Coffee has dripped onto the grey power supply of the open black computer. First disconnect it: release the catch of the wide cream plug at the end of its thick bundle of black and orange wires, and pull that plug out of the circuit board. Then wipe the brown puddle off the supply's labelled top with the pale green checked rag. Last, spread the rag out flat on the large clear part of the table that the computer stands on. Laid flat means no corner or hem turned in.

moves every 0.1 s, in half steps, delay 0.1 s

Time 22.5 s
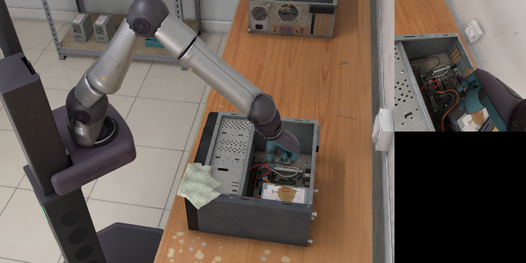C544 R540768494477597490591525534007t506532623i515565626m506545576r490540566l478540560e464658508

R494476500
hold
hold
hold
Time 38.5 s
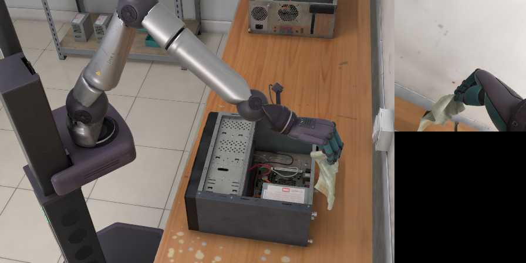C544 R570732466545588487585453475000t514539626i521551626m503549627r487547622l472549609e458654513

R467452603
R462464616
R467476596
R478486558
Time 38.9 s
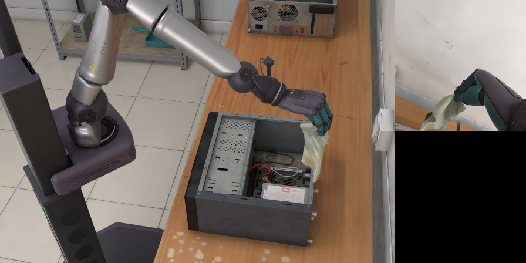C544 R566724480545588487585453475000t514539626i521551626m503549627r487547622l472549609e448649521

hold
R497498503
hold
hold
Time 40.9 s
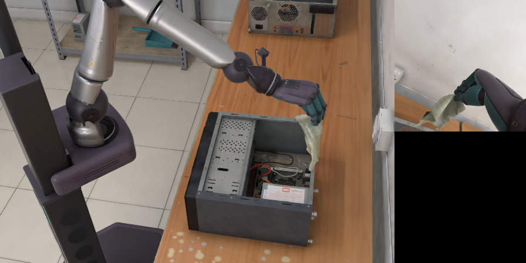C544 R564723488545588487585453475000t514539626i521551626m503549627r487547622l472549609e444648527

hold
hold
hold
hold
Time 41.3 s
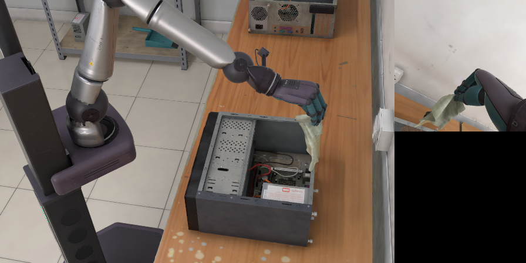C544 R564723488545588487585453475000t514539626i521551626m503549627r487547622l472549609e444648527

hold
R490502486499490502500
R483504475499480502500
R477504462499470502500
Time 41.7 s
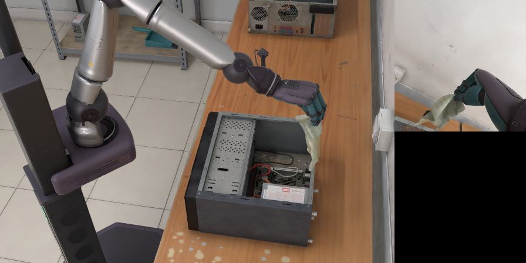C544 R563723487545589488586454477000t514539626i521551626m503549627r487547622l472549609e444648526

R472504459499462502500
R469506455499458502500
R466510452501454504500e499504436
R464514452500454506500e512510447
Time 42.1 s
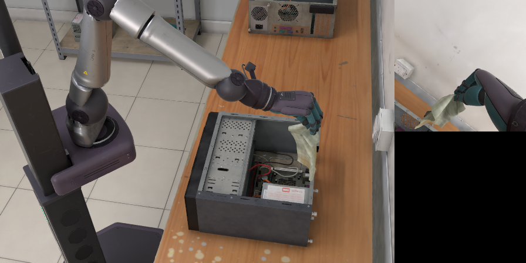C544 R559724480546589496589454497000t514539626i521551626m503549627r487547622l472549609e441646510

R464514452500452506500
R464514450500454506500
R464512450501454504500
R464514450501454504500
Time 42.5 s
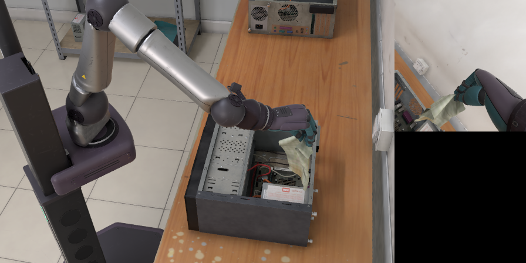C544 R553727473542591508588457521000t514539626i521551626m503549627r487547622l472549609e443648502

R466512450499454504500
R466512450499454504500
R466512450499454504500
R468514453500454506500
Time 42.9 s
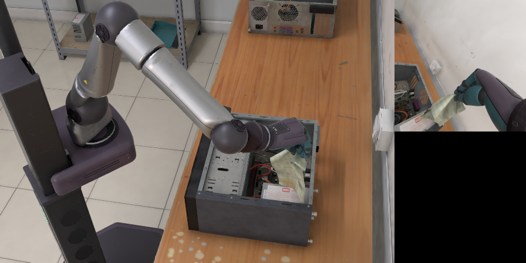C544 R547729465536592518580460545000t514539626i521551626m503549627r487547622l472549609e449652493

R471522456500454506500
R478532465501458504500
R493546485499470502500
R507556504
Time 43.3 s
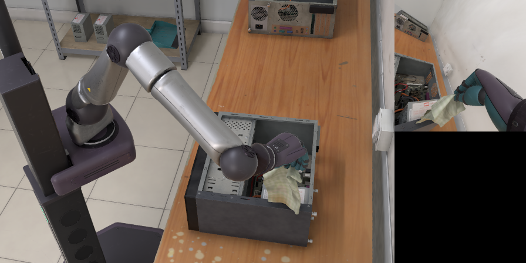C544 R543732458528593525569462562000t514539626i521551626m503549626r487547622l472549609e455660483

R516560520500494500500
R520560528
R524550529
R526536530
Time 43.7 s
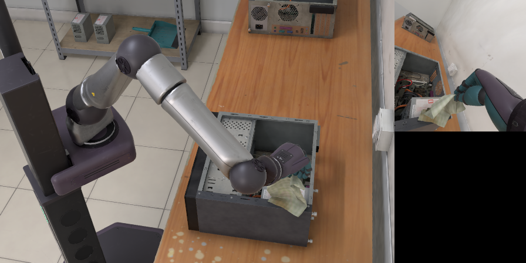C544 R545742460526593527564462567000t514539626i521551626m503549626r487547622l472549609e460665479

R526520530
R524510529
R524506529
R524504527
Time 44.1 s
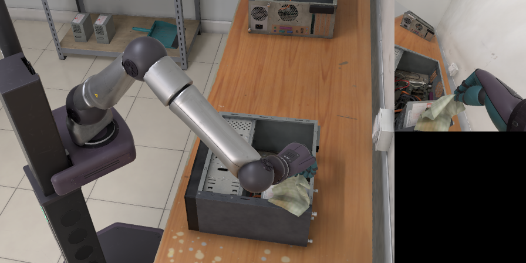C544 R550747465526593527564462567000t514539626i521551626m503549626r487547622l472549609e463667480

R526502530
R526502530
R524502529
R524502529
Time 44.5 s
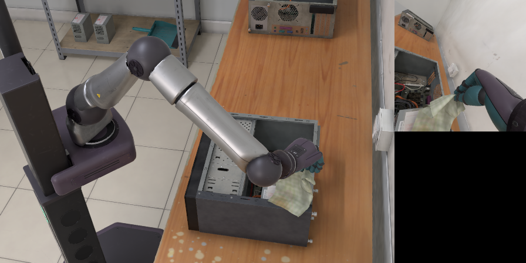C544 R555748470526593527564462567000t514539626i521551626m503549626r487547622l472549609e465668481

R524498529
R524492529
R525476532
R527458532
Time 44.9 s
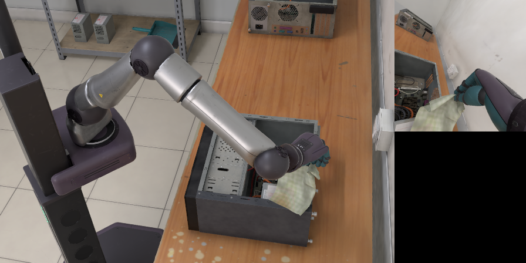C544 R559748475526593527564462567000t514539626i521551626m503549626r487547622l472549609e467669483

R525438532e500486530
R521428531
R519424538501500498500
R513428549503500497500
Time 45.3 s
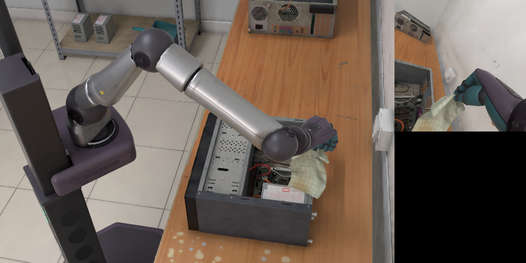C544 R564738480526593527564462567000t514539626i521551626m503549626r487547622l472549609e467667487

R504436567506500494500
R494444585509500492500
R488452597510500491500
R487460595510500491500
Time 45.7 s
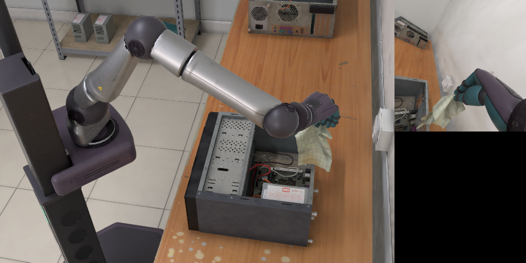C544 R566729490528591530563459566000t514539626i521551626m503549626r487547622l472549609e464662492

R488474566507500492500
R493486533
hold
hold
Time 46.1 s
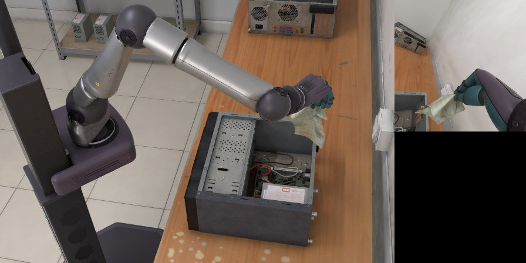C544 R564724502533588534561453564000t514539626i521551626m503549626r487547622l472549609e459657497

hold
hold
hold
hold
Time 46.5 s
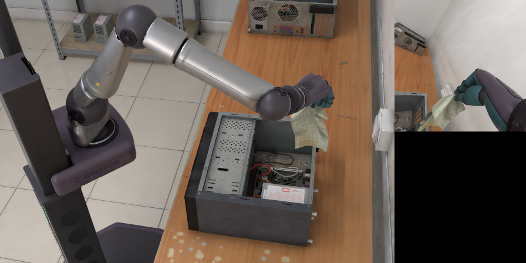C544 R564724503533588534561453564000t514539626i521551626m503549626r487547622l472549609e459657497

hold
hold
hold
hold
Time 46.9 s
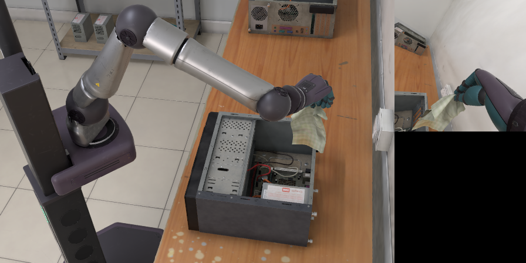C544 R564724502533588534561453564000t514539626i521551626m503549626r487547622l472549609e459657497

hold
hold
hold
hold
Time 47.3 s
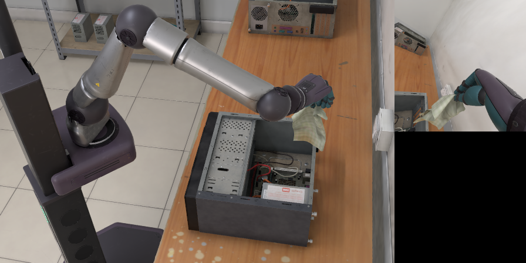C544 R564724502533588534561453564000t514539626i521551626m503549626r487547622l472549609e459657497

hold
hold
hold
hold
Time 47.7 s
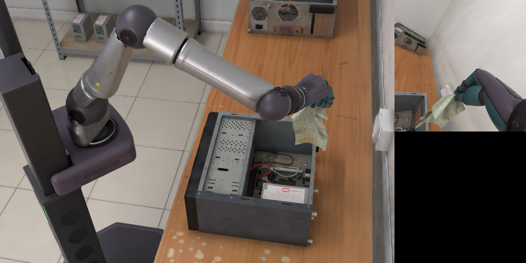C544 R564724502533588534561453564000t514539626i521551626m503549626r487547622l472549609e459657497

hold
hold
hold
hold
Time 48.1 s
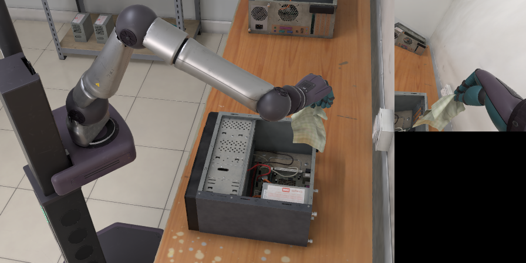C544 R564724502533588534561453564000t514539626i521551626m503549626r487547622l472549609e459657497

hold
hold
hold
hold
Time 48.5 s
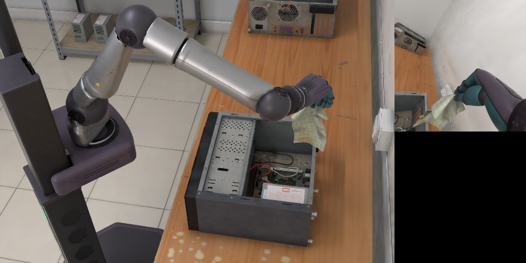C544 R564724502533588534561453564000t514539626i521551626m503549626r487547622l472549609e459657497

hold
hold
hold
hold
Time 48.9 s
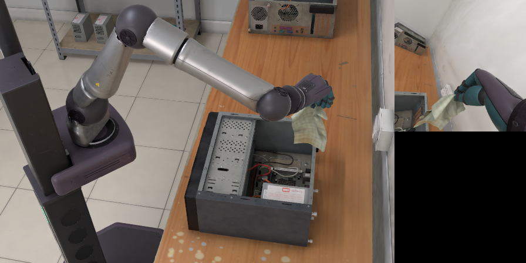C544 R564724502533588534561453564000t514539626i521551626m503549626r487547622l472549609e459657497

hold
hold
hold
hold
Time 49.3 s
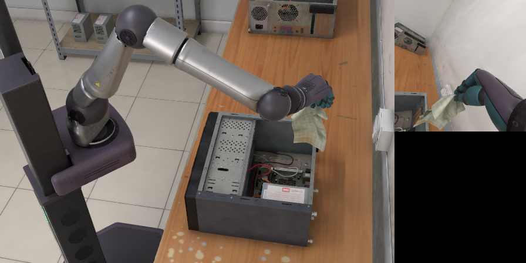C544 R564724502533588534561453564000t514539626i521551626m503549626r487547622l472549609e459657497

hold
R492502548500494500500
R487504593503488499500
R484506634503482499500
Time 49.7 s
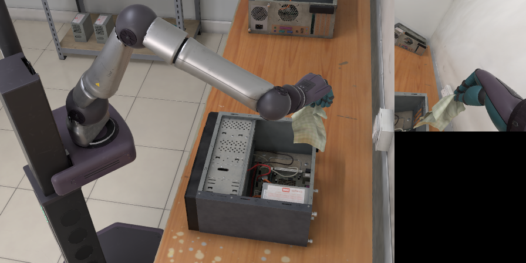C544 R564724503532588534561453564000t514539626i521551626m503549626r487547622l472549609e459657497

R484508640501482498500
R483508642501482498500
R481508642503482499500
R481508642503482499500
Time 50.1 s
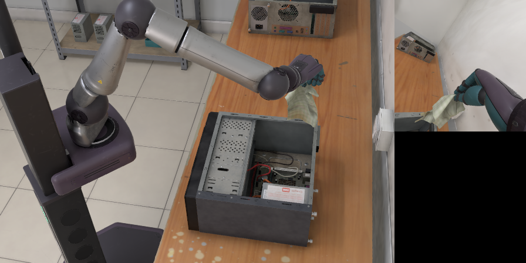C544 R562726530529588539553452570000t514539626i521551626m503549626r487547622l472549609e458655503

R482512640503482499500e510500539
R484516638501484498500
R484524638503484499500
R484530638503486499500
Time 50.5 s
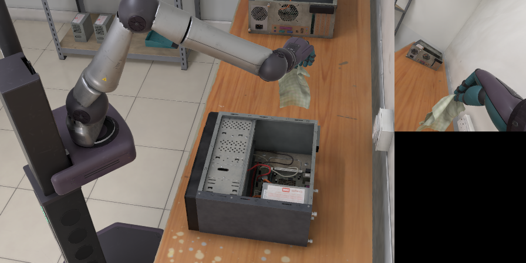C544 R560728551526587542546451574000t514539626i521551626m503549626r487547622l472549609e459655509

R483536636503486499500
R484542634503486499500
R484548632503486499500
R487550631503488499500
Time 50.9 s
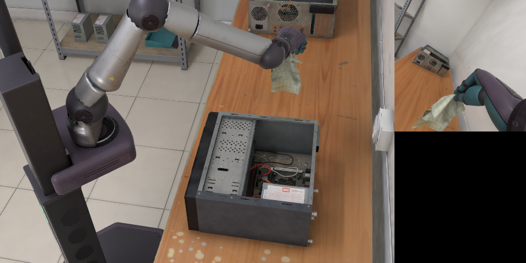C544 R557734574522587545539450577000t514539626i521551626m503549626r487547622l472549609e464658515

R485552630501488498500
R485550630501488498500
R485552630501488498500
R487552631503488499500
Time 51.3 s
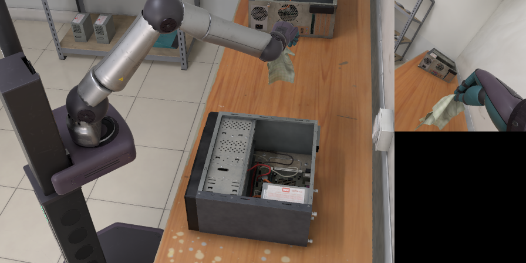C544 R555744600519586547532449580000t514539626i521551626m503549626r487547622l472549609e471664521

R487552631503488499500e541558565
R485550630503488499500e537562570
R486550628503488499500e532566574
R486552628503488499500
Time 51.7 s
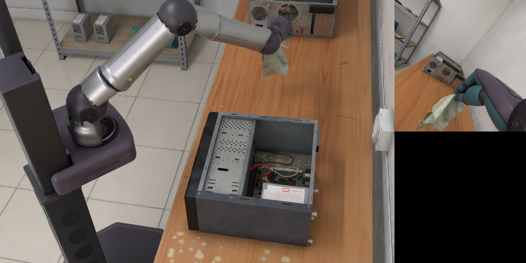C544 R553753623515586549526448582000t514539626i521551626m503549626r487547622l472549609e478674532

R486554626503488499500
R485560618503490499500
R483568598503490499500
R482574547
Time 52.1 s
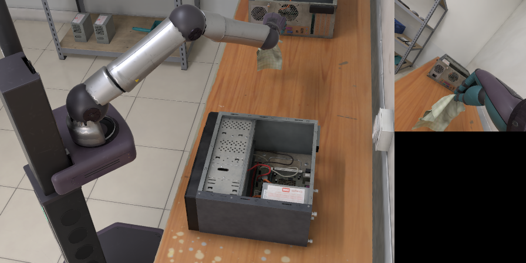C544 R551763644512585551520448583000t514539626i521551626m503549626r487547622l472549609e483687545

R483578494501496498500
R486576453
R486572436
R485572432
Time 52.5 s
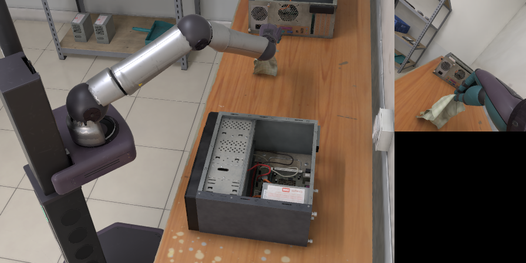C544 R548775646511585552518447583000t514539626i521551626m503549626r487547622l472549609e487696546

R485570432e521522463
R485572432
R485570432
R485566432
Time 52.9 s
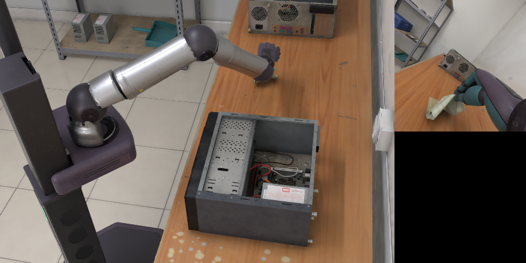C544 R546787635511585552517447583000t514539626i522551626m503549626r487547622l472549609e491699539

R484560431
R485554433
R485550433
R485546433
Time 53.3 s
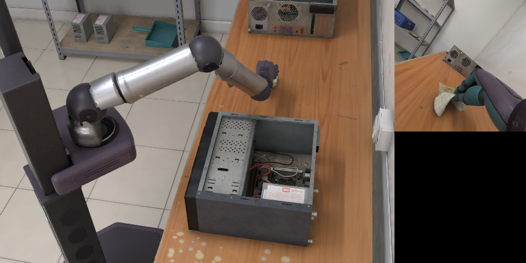C544 R543799622511585552518447583000t514539626i522551626m503549626r487547622l472549609e494703532

R485542433
R487536434
R485530438499498502500
R486522442
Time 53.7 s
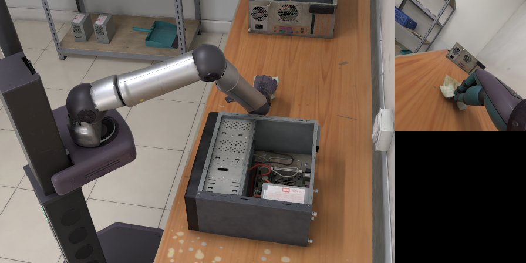C544 R541806611512585552517447583000t514539626i522551626m503549626r487547622l472549609e496706525

R487526439
R490526448
R496516463
R498506482
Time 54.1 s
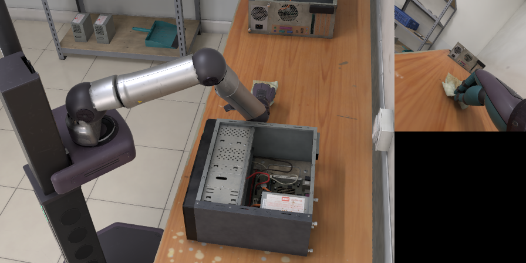C544 R539809603511585552517447583000t514539626i522551626m503549626r487547622l472549609e496707521

R498500493500500500500
R499500497
R499500497
hold
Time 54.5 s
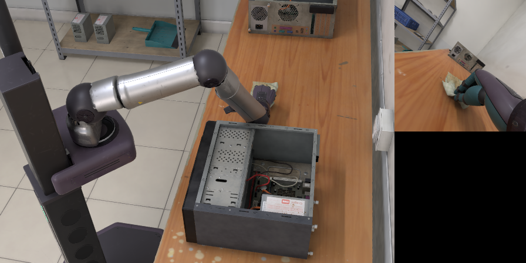C544 R539809603511585552517447583000t514539626i522551626m503549626r487547622l472549609e496707520

hold
hold
hold
Rt501512496i499495498m501500498r500503500l500503500
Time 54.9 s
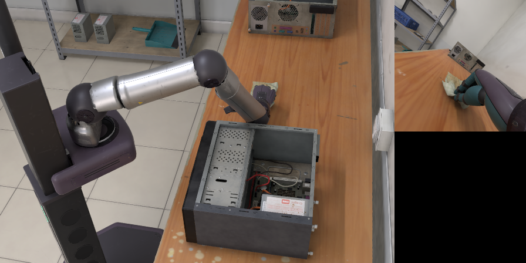C544 R539809603511585552517447583000t514539626i522551626m503549626r487547622l472549609e496707520

Rt501501498i500507501m500508499r500511501l499508500
Rt501493498i499508499m501511498r500514500l500513500
Rt501492498i500512501m500513500r501510500l500513500
Rt501491499i500513500r500508499l501507500
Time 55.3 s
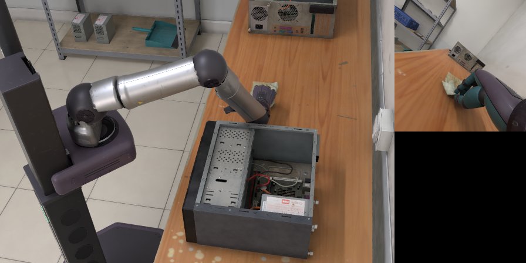C544 R539809603511585552517447583004t515537625i521555626m504557625r487558622l472559609e496707520

Rt500496500i500507500m500504501l501505500
Ri500502499m500501500
Rr500501500
hold
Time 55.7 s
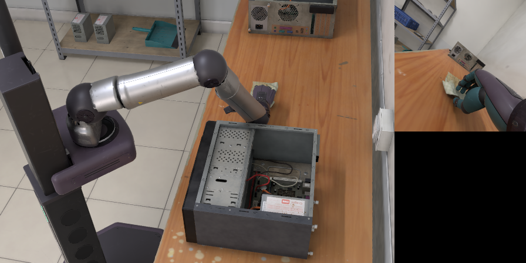C544 R539809603511585552517447583018t515530624i521563626m504563625r487564621l473566609e496707520

hold
R500478506490500503500
R503454516480500504500
R516430527471500505500e465414564
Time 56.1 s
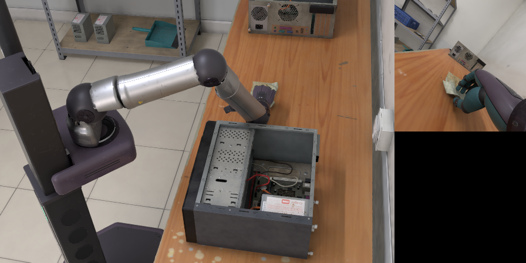C544 R539808602510586550518449584018t515531624i521563625m504563625r487564621l473566609e496706520

R530426529466500505500e458418581
R554426529466500507500e456436593
R571424528464500507500
R579424527464500507500
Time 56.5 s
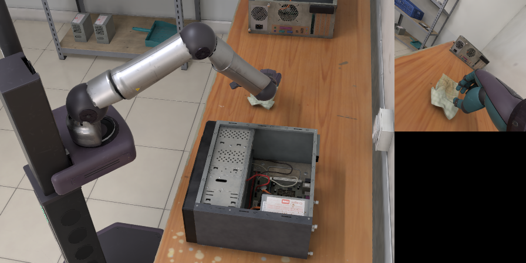C544 R545796607506594533519467592018t515531624i521563625m504563625r487564621l473566609e490693532

R578428527464500507500
R555448519475502504500
hold
R506490502496502501500
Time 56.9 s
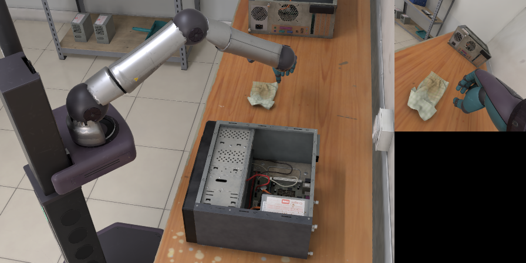C544 R557786610503599515520485597018t515531624i521563625m504563625r487564621l473566609e485691547

hold
hold
hold
hold
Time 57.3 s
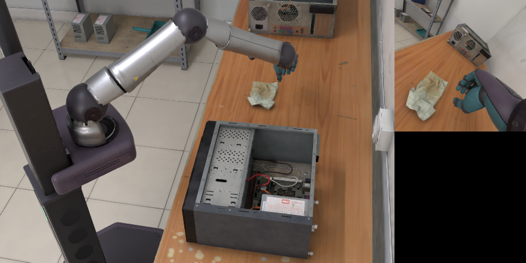C544 R558785610503599514520486597018t515531624i521563625m504563625r487564621l473566609e484691548

Rt500492502i500510501m500504501r500501500
Rt498471501i501533498m500521501r500512502l499505500
Rt499451494i500549492m500546495r500530500l497520499
Rt500447485i500551484m500557485r500554489l495542490
